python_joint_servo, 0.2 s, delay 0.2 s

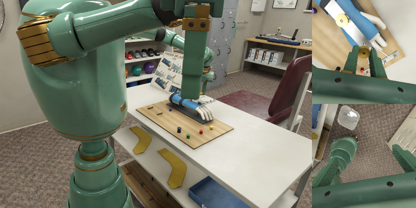R joints 108 -15 68 91 9 153 34, 397 -437 535, 0 0 -100, 0 -100 0, 110. L joints 71 65 -86 85 107 -87 133, 453 439 169, 0 1 -100, 100 -8 0, 22. Torso joints 443. Base. Camera 397 -725 620, -15 89 -42, 98 18 3
right.servo_j([1.893, -0.270, 1.193, 1.590, 0.160, 2.666, 0.589])
right.gripper.move(0.110)
left.servo_j([1.236, 1.131, -1.502, 1.491, 1.864, -1.520, 2.317])
left.gripper.move(0.022)
torso.move(0.443)
base.move(0.000, 0.000, 0.000)

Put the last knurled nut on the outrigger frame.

left.servo_j([1.190, 1.107, -1.505, 1.454, 1.824, -1.457, 2.286])
left.gripper.move(0.014)
